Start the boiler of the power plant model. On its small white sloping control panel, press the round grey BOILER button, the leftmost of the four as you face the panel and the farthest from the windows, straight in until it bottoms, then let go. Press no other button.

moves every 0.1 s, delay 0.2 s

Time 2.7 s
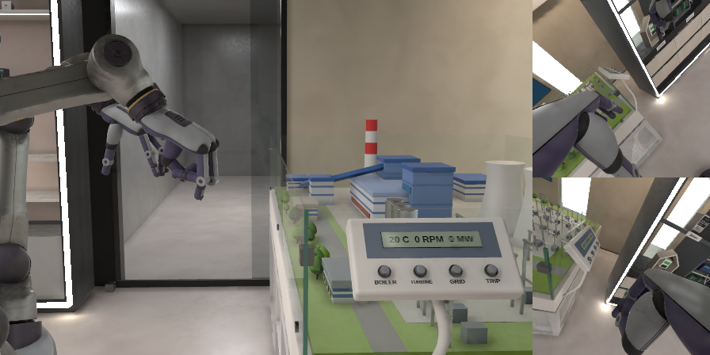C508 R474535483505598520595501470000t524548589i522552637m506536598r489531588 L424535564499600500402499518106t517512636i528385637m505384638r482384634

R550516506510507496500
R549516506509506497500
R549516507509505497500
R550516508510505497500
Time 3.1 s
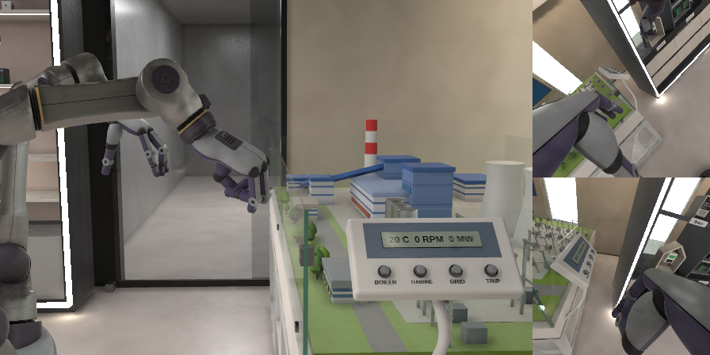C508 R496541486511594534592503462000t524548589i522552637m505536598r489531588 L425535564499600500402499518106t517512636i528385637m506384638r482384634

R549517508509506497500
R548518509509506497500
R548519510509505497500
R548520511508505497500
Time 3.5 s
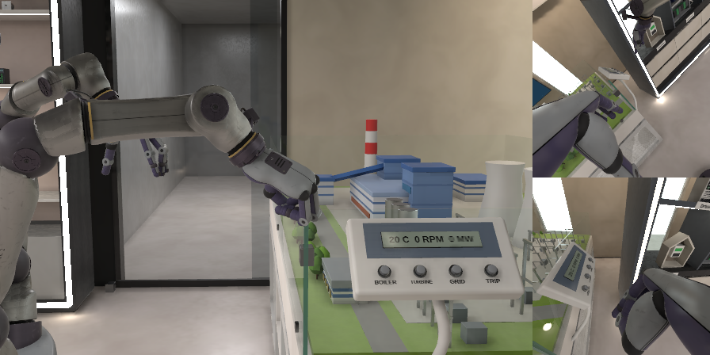C508 R517548489516588545589506456000t524548589i522552637m505536598r489531588 L425535564499600500402499518106t517512636i528385637m506384638r482384634

R546521513508505498500
R545523516508505498500
R543524517508505498500
R539525519507504497500
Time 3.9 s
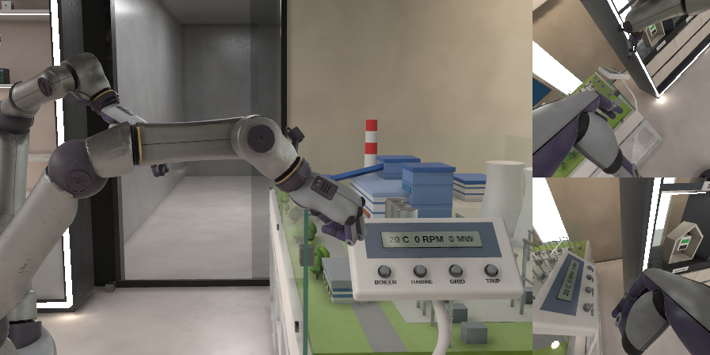C508 R538557494522581555586510451000t524548589i522552637m505536598r489531588 L424535564499600500402499518106t517512636i528385637m505384638r482384634

R530525521506504498500
R520523521505503498500
R512518518503502498500
R506515514
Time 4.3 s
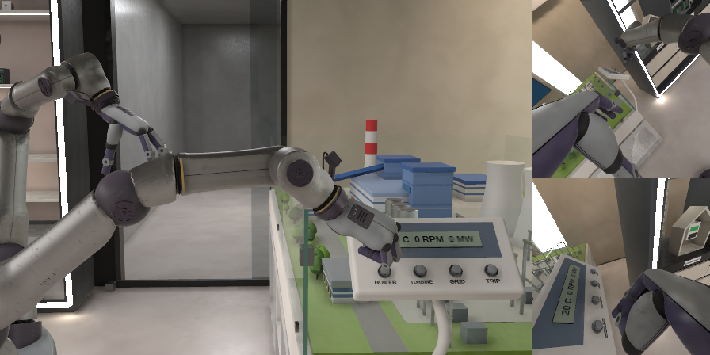C508 R554567503528574561583513446000t524548589i522552637m506536598r489531588 L425535564499600500402499518106t517512636i528385637m506384638r482384634

R502508509
hold
R500501501
hold
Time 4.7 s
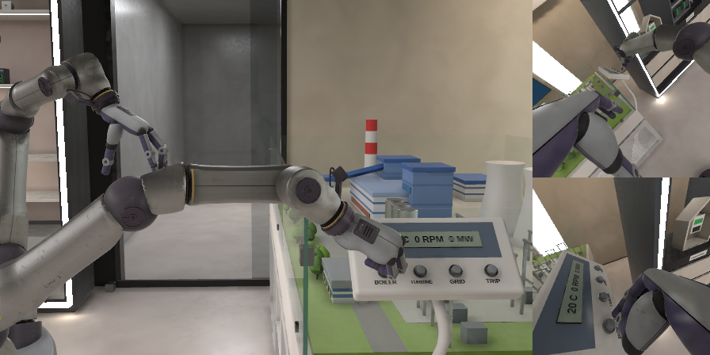C508 R558574509530572563583513446000t524548589i522552637m505536598r489531588 L425535564499600500402499518106t517512636i528385637m506384638r482384634

hold
R499500500
R497501501
R496502502
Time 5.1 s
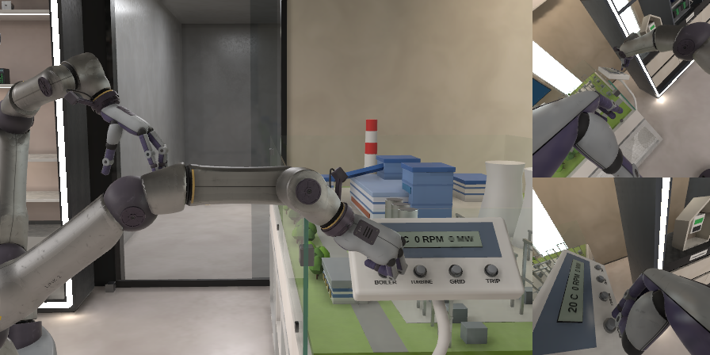C508 R558574510530572563583513445000t524548589i522552637m506536598r489531588 L425535564499600500402499518106t517512636i528385637m506384638r482384634

R496503503
R497503503
R498504504
R499504504
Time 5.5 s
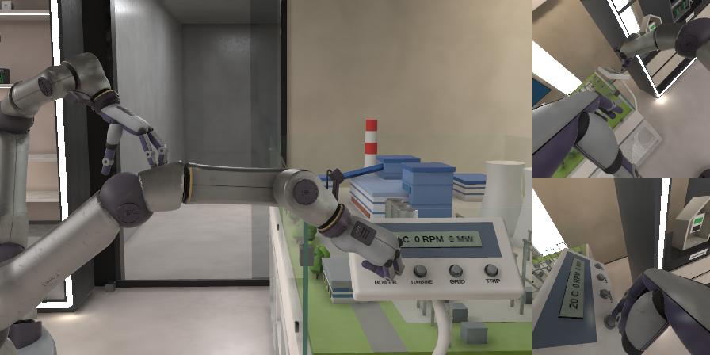C508 R556575510530572563583513445000t524548589i522552637m505536598r489531588 L425535564499600500402499519106t517512636i528385637m506384638r482384634

R500504504
R500504505
hold
hold
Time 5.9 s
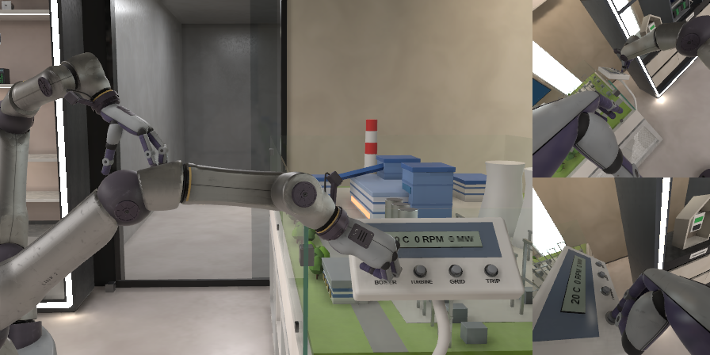C508 R556576512530572563583513445000t524548589i522552637m506536598r489531588 L425535564499600500402499519106t517512636i528385637m505384638r482384634

R500503503
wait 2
R499496496
R498489488
R495479478
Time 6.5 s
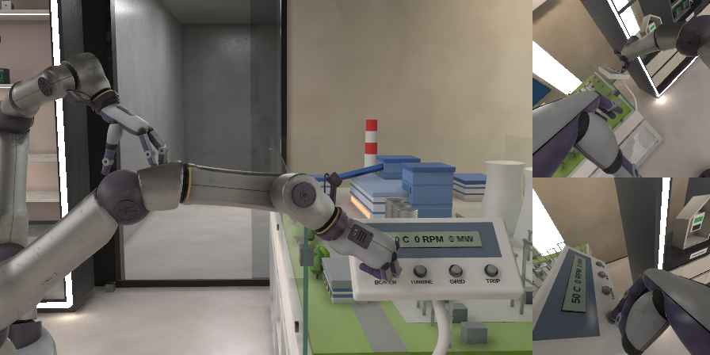C508 R556576512530572563583513445000t524548589i522552637m505536598r489531588 L424535564499600500402499518106t517512636i528385637m506384638r482384634

R490472473
R482469471
R477470472
R478477478
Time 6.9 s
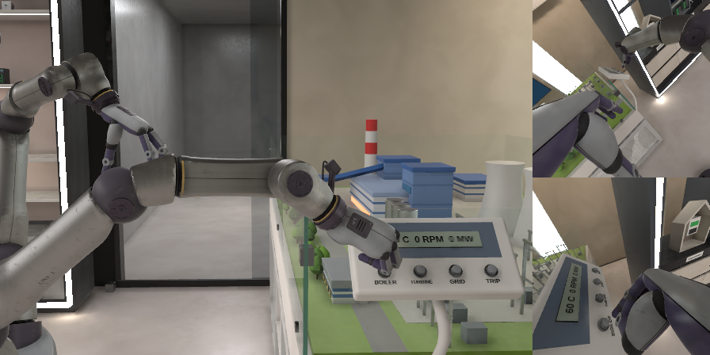C508 R552566502530572563583513445000t524548589i522552637m506536598r489531588 L425535564499600500402499519106t517512636i528385637m506384638r482384634

R483486486
R490492493
hold
hold
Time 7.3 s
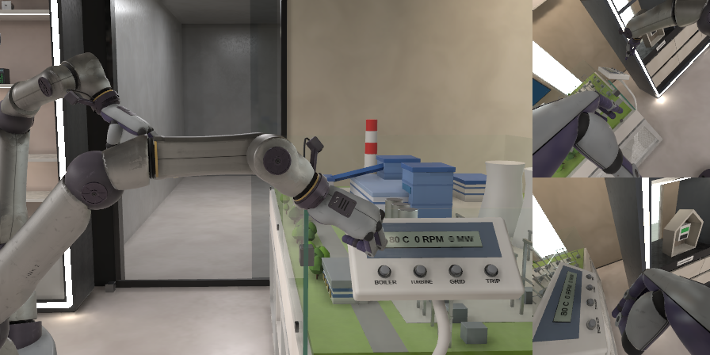C508 R544557494530572563583513445000t524548589i522552637m506536598r489531588 L424535564499600500402499519106t517512636i528385637m505384638r482384634

R500500500
hold
hold
hold
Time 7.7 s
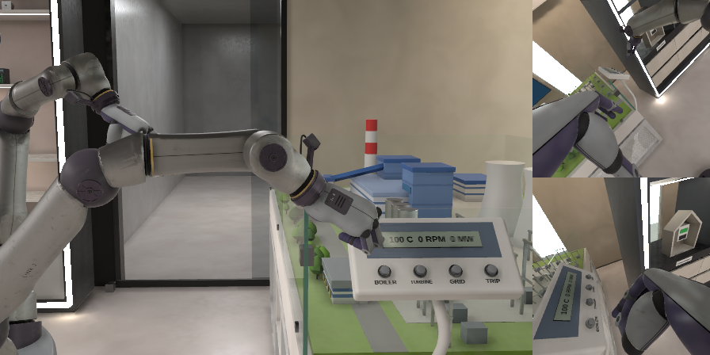C508 R543557494530572563583513445000t524548589i522552637m506536598r489531588 L425535564499600500402499519106t517512636i528385637m506384638r482384634

hold
hold
hold
hold
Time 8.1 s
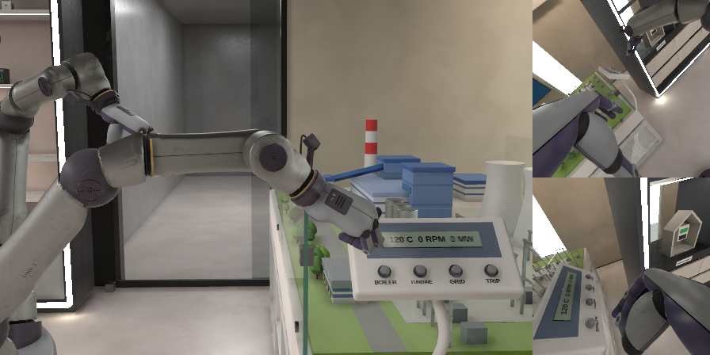C508 R543557494530572563583513445000t524548589i522552637m506536598r489531588 L425535564499600500402499519106t517512636i528385637m505384638r482384634

done
